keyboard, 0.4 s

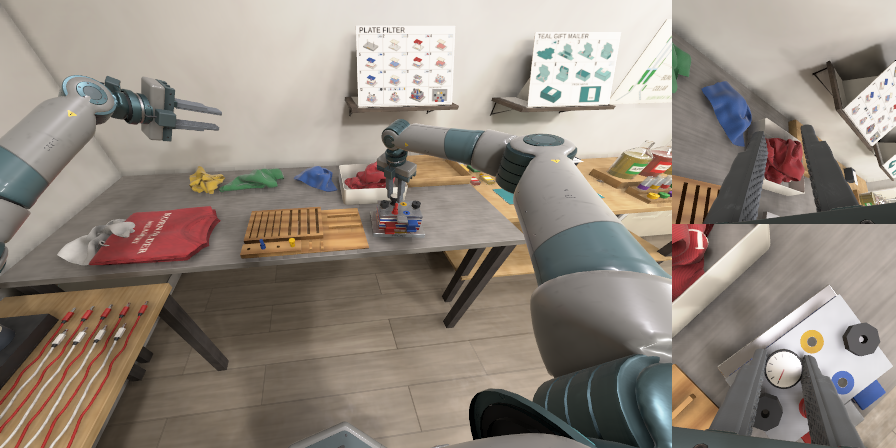R 228 487 720, 18 97 18, 69 0 -72, 34. L -354 200 693, 52 35 78, 44 -89 11, 34. Base. Head -18 41. Camera 616, 0 66 75, 100 0 0

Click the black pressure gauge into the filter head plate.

R> f2 x9
